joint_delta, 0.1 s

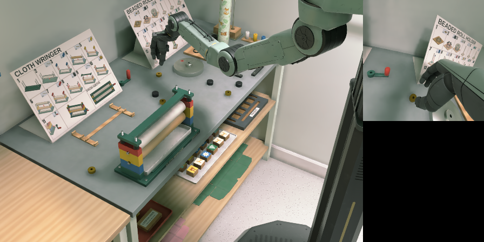R joints 41 48 52 -2 -62 15, 692 -515 93, 10 7 -99, 59 -81 0, 40, tips 19 26 149, 30 85 150, 8 86 150, -13 49 80. Torso joints 630. Base. Camera 206 1189 1119, 17 -77 -62, -98 -22 0

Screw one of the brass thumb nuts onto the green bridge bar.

R500501513500486499501t500500500m500500500r500500500 T477 B500500500
